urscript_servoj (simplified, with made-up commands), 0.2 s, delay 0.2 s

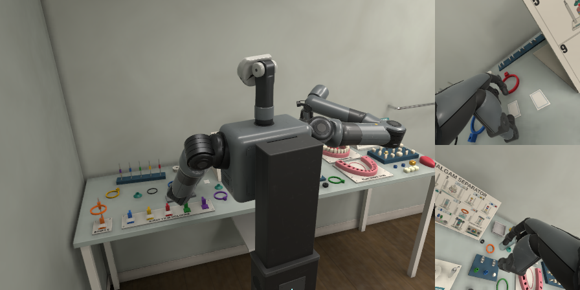R joints -41 76 47 140 64 -75 49, 419 -430 1182, 0 1 -100, 95 -32 0, 17, tips 17 23 124, 26 69 125, 6 44 75, -13 40 67. L joints 30 16 -38 74 4 -60 48, 666 103 879, 3 0 -100, -100 -3 -3, 27, tips 17 -16 108, 27 -76 109, 6 -44 75, -13 -40 66. Torso joints 768. Base. Camera -854 480 1754, 87 -30 -40, -34 -94 -4
right: servoj([-0.7172, 1.3216, 0.8255, 2.4381, 1.1244, -1.3117, 0.8585])
right: rq_move(211)
right: set_thumb([0.017, 0.023, 0.124])
right: set_index([0.026, 0.069, 0.125])
right: set_middle([0.006, 0.044, 0.075])
right: set_ring([-0.013, 0.040, 0.067])
left: servoj([0.5209, 0.2847, -0.6661, 1.2950, 0.0630, -1.0393, 0.8390])
left: rq_move(182)
left: set_thumb([0.017, -0.016, 0.108])
left: set_index([0.027, -0.076, 0.109])
left: set_middle([0.006, -0.044, 0.075])
left: set_ring([-0.013, -0.040, 0.066])
set_torso([0.768])
set_base([0.000, 0.000, 0.0000])

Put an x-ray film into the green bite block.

right: set_index([0.026, 0.068, 0.125])
right: set_ring([-0.013, 0.040, 0.066])
left: servoj([0.5249, 0.2785, -0.6666, 1.2861, 0.0583, -1.0391, 0.8467])
left: rq_move(183)
left: set_index([0.026, -0.076, 0.109])
left: set_ring([-0.013, -0.040, 0.067])
set_base([0.000, 0.000, -0.0002])
